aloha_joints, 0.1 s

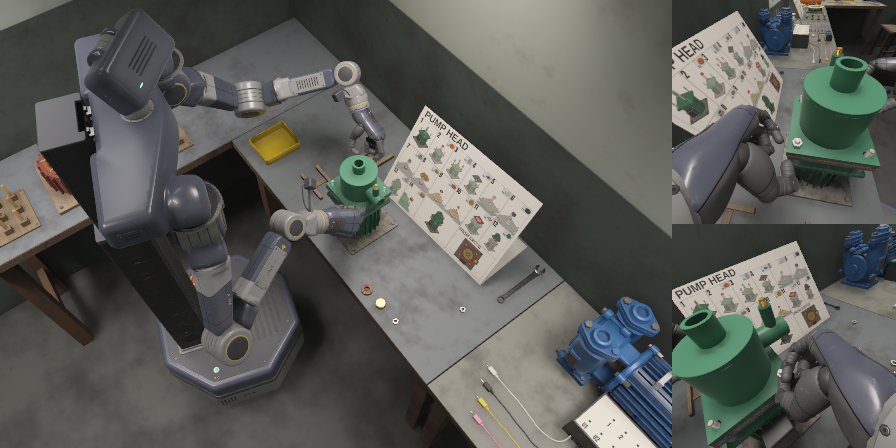R joints 92 33 -121 125 -3 -55 99, 452 -117 175, 43 61 -66, 82 -57 0, 0, tips 16 39 109, 21 41 97, 6 44 68, -10 41 61, -21 40 55. L joints 19 48 -38 66 73 -83 -14, 529 26 176, -42 -39 -82, -69 73 0, 14, tips 17 -27 107, 18 -67 108, 6 -44 74, -10 -40 66, -21 -39 59. Torso joints 574. Base. Camera 186 -902 1466, 14 50 -86, 95 -31 -3
[0.330, 0.838, -0.668, 1.152, 1.273, -1.455, -0.243, 0.14, 0.017, -0.027, 0.107, 0.018, -0.067, 0.108, 0.006, -0.044, 0.074, -0.010, -0.040, 0.066, -0.021, -0.039, 0.059, 1.609, 0.582, -2.103, 2.183, -0.049, -0.967, 1.732, 0.00, 0.016, 0.039, 0.109, 0.021, 0.041, 0.097, 0.006, 0.044, 0.068, -0.010, 0.041, 0.061, -0.021, 0.040, 0.055, 0.574, 0.000, 0.000, 0.000]

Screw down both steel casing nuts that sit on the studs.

[0.330, 0.839, -0.668, 1.149, 1.274, -1.455, -0.244, 0.14, 0.018, -0.027, 0.107, 0.018, -0.067, 0.108, 0.006, -0.044, 0.073, -0.010, -0.040, 0.065, -0.021, -0.039, 0.059, 1.601, 0.570, -2.094, 2.164, -0.058, -0.966, 1.731, 0.09, 0.017, 0.029, 0.108, 0.019, 0.064, 0.107, 0.006, 0.044, 0.074, -0.010, 0.040, 0.065, -0.021, 0.039, 0.059, 0.573, 0.000, 0.000, 0.000]
